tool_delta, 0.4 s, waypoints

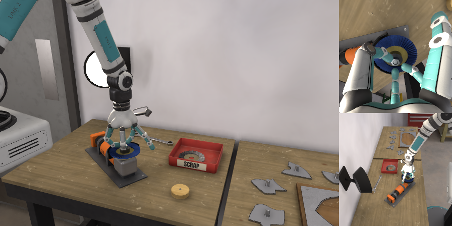R -167 490 904, 0 100 0, -50 0 -87, 28, tips 0 -22 132, 102 -33 137, 14 17 132, -13 17 132, -103 -33 138. Base. Camera 1480, 0 37 93, 100 0 0

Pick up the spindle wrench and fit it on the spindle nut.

R500500481500500499501t500501499i510496492m500501500r499501501l491497492 B500500500
